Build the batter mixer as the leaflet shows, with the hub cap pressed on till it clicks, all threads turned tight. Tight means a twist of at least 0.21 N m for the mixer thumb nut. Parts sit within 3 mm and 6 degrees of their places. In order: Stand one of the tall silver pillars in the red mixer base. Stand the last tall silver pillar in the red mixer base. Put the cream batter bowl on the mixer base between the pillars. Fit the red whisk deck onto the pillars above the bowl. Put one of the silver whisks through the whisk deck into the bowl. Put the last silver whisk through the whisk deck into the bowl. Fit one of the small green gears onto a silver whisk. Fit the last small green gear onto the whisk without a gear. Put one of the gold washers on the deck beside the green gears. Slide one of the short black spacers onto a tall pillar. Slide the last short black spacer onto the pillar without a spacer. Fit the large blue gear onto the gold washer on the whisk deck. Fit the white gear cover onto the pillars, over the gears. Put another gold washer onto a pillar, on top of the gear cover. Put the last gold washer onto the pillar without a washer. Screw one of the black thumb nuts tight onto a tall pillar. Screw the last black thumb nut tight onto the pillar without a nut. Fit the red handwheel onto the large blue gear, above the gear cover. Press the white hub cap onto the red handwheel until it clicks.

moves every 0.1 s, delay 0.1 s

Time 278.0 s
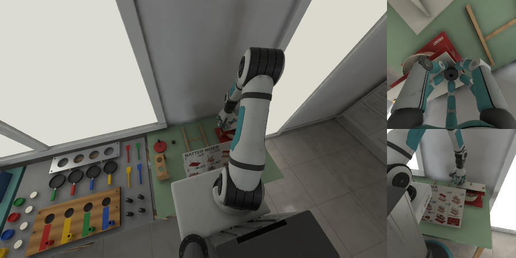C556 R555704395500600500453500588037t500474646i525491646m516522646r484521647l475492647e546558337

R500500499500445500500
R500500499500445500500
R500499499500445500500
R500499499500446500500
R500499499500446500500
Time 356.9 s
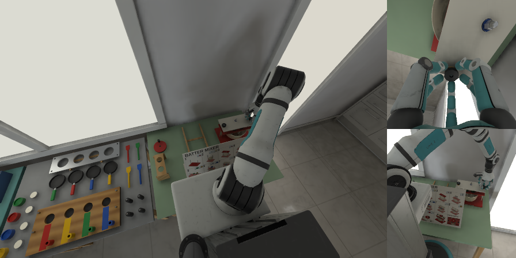C556 R607705409500600500513500599037t500474646i525492646m516521646r485521646l475492646e571575341

R499499498500445500500
R499498499500445500500
R500499499500445500500
R500499499500446500500
R500499499500446500500
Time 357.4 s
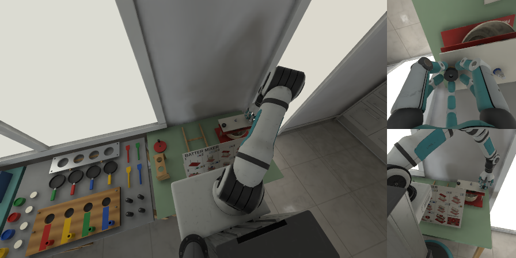C556 R607705409499600500423500564037t500474646i525492646m516521646r485521646l475492646e571575341

R499498499501445500500
R499498499501445500500
R499498499500445499500
R499499499500445499500
R499499499500446500500
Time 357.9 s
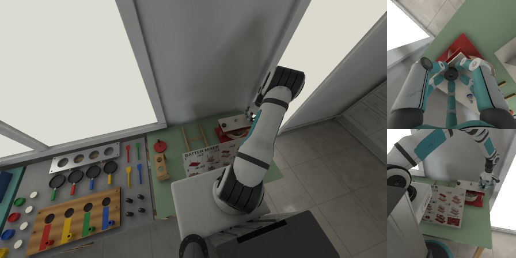C556 R607705409500600500405500469037t500474646i525492646m516521646r485521646l475492646e571575341

R500499498500449500500
R500500498500462500500
R499500499501478500500
R499499499500490500500
R499499499500497500500
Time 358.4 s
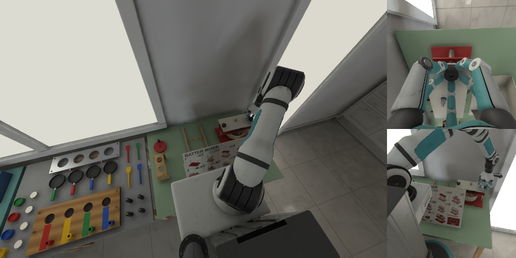C556 R607705409500600500438500421037t500474646i525492646m516521646r485521646l475492646e571575341

R499499499
hold
Rt500501500i499500500m499499500r501499500
R500499498500501500500t500504500i496501500m497496500r503496500l504501500
R500499499500506500500t500507500i492502500m495494500r505494500l507502500
R500499499500524500500t500504500i496501500m497496500r503496500l509503500
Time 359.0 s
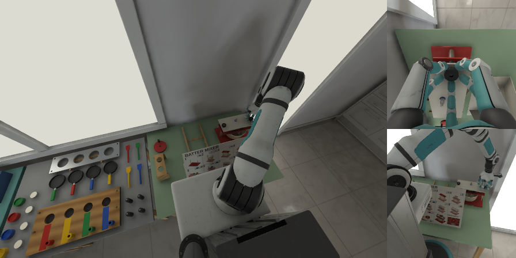C556 R607705409500600500437500422032t500476646i523492646m514520646r486519646l477493646e571575341

R499499498500543500500t500498500i495502500m497496500r501498500l504501500
R499499498500552500500t500504499i495502498m497496498r502495498l503501499
R499499498500554500500t500512495i485506492m491488492r509486492l514504492
R499499499500554500500t500519490i476509484m485480484r515479484l524507484
R499499499500554500500t500520488i473510481m484478482r517476481l527508481
